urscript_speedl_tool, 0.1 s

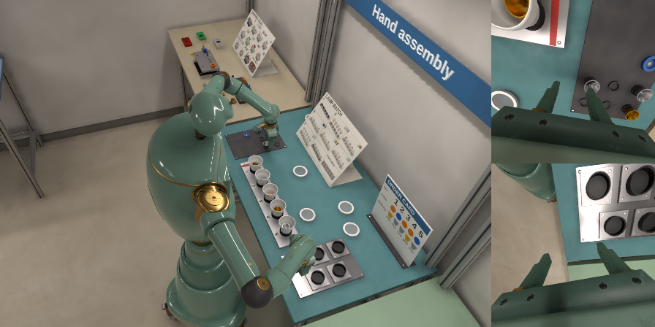R 213 1393 715, -1 100 0, 89 1 45, 85. L 144 1463 1513, 0 100 -1, -28 1 96, 49. Base. Camera 1547, 1 73 68, 100 -2 0

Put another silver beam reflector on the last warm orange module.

speedl(in_tool([0.000, 0.000, 0.000, 0.00, 0.00, 0.00]), a=5) # right
rq_move(58) # right
speedl(in_tool([-0.023, 0.103, 0.058, 0.03, 0.01, -0.03]), a=5) # left
rq_move(141) # left
set_base([0.000, 0.000, 0.00])
